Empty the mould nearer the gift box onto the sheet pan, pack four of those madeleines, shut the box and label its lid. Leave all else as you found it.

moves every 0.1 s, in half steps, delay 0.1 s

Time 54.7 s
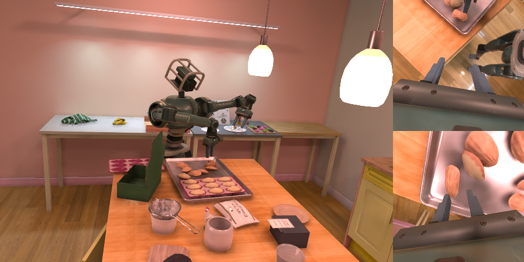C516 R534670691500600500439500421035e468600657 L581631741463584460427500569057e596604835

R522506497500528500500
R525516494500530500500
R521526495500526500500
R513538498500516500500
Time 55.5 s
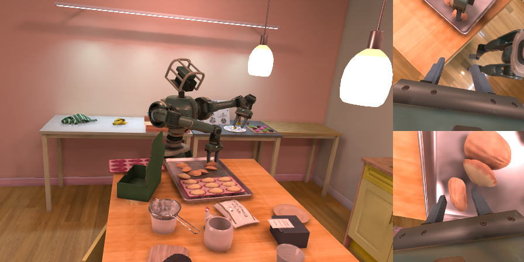C516 R540681691500600500423500436054e474605658 L581631741463584460427500569057e596604835

R500508500
hold
R499502498500500500475
hold
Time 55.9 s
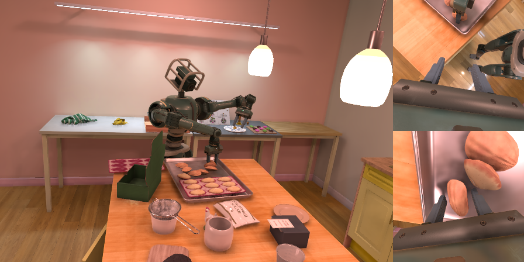C516 R539683691500600500423500436054e475606658 L581631741463584460427500569057e596604835

R500502500
hold
hold
hold
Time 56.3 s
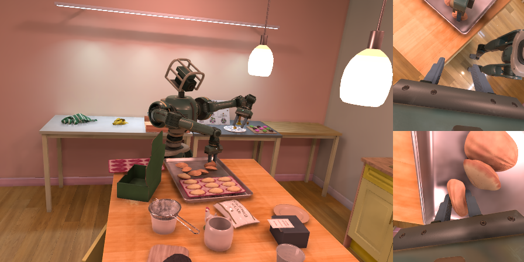C516 R539683690500600500423500437029e475606658 L581631741463584460427500569057e596604835

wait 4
R500496500
R500488500
R500468500e498474504
R500452500e496466505
R501444502e492472503
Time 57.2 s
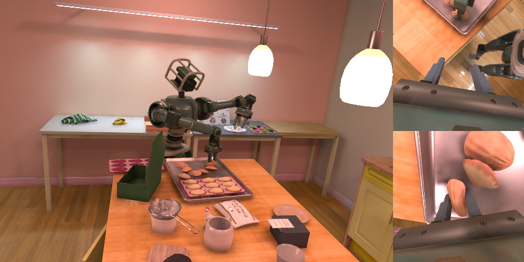C516 R539680690500600500423500436029e474604658 L581631741462584460427500569057e596604835

R500446500
R499468498
R500490500
hold
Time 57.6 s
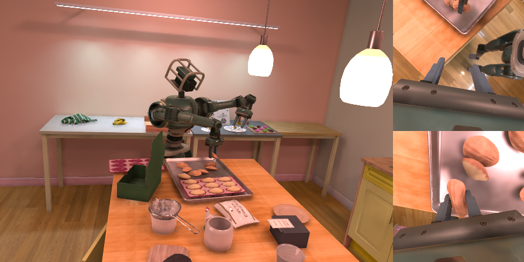C516 R539670690500600500423500436029e472599659 L581631741463584460427500569057e596604835

hold
R496462483497504500500
R491424463493508497500
R483420438488514496500
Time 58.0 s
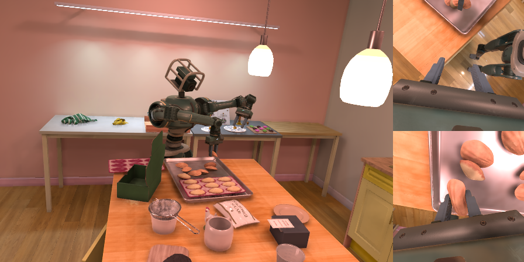C516 R539664688501600499422500438029e471598659 L581631741462584460427500569057e596604835

R476436421485518496500
R474444411485520496500
R474444408483520497500
R474442411483518497500
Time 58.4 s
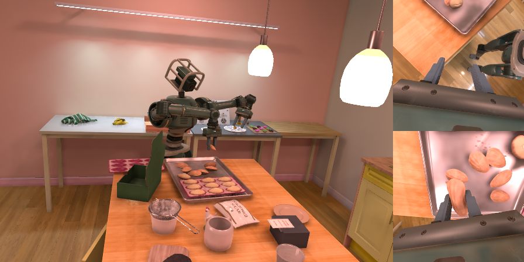C516 R534650670503599488414496449029e461591658 L581631741462584460427500569057e596604835

R475442412485518496500
R475444410484520494500e466478504
R473444409482520495500
R473442409483520497500
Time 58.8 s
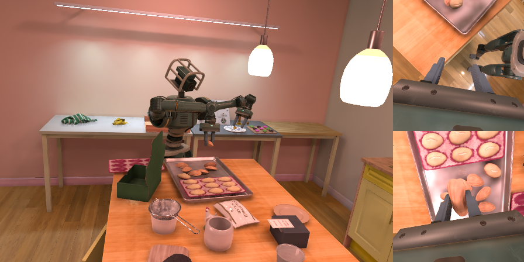C516 R528637651504597475407495463029e452587658 L581631741463584460427500569057e596604835

R474442411483520497500
R474442411482520495500
R474442411482520495500
R473442409483520497500
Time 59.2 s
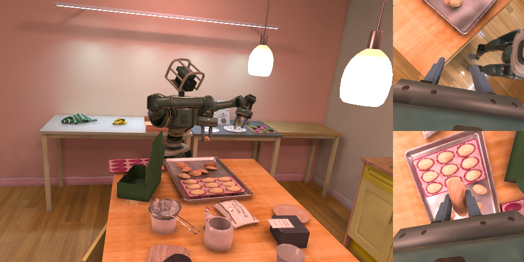C516 R523624631502593463402494479029e447584659 L581631741463584460427500569057e596604835

R474440411482520495500
R474442411484520494500
R472442412484520494500
R468442413482520495500e512484511
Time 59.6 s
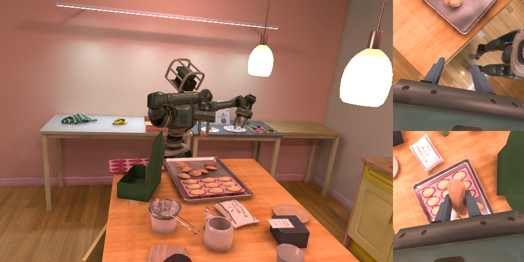C516 R517611611499588452400496495029e447582660 L581631741463584460427500569057e596604835

R461442417483522493500e511484509
R447446425483528490500e496490505
R432452435484532484500e481494501
R415464452486536480500e454498501
